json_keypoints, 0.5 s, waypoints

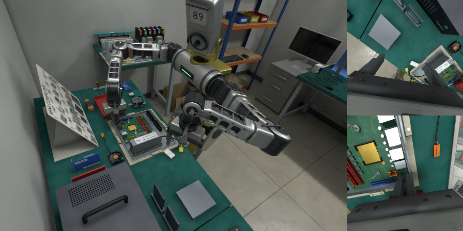R 451 -106 34, 0 0 -100, 100 1 0, 8. L 340 331 220, 1 0 -100, 50 -87 0, 106. Base. Camera 677 675 777, -47 -60 -64, -84 52 13
{"right": {"points": [451.3, -105.8, 153.8, 437.1, -106.1, 33.8, 464.8, -105.9, 33.7]}, "left": {"points": [339.6, 331.4, 339.7, 371.4, 276.6, 220.0, 309.1, 385.8, 219.5]}, "base": [0.0, 0.0, 0.000]}

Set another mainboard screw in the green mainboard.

{"right": {"points": [452.1, -106.5, 155.2, 430.5, -106.8, 35.2, 473.2, -106.5, 35.1]}, "left": {"points": [339.5, 331.0, 340.0, 371.4, 276.2, 220.3, 309.0, 385.4, 219.7]}}
